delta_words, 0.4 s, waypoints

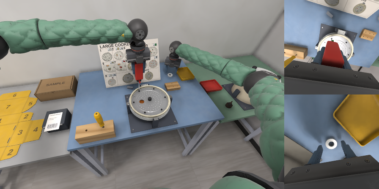R 226 649 816, 0 100 0, 93 0 -37, 60. L -19 433 558, 0 100 0, 97 0 22, 42. Base. Head -10 48. Camera 688, 0 75 67, 100 0 0

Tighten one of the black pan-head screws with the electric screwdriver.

R away 1 tipaway 0 L down 5 tipaway 0 close 10 B500500500 E496496
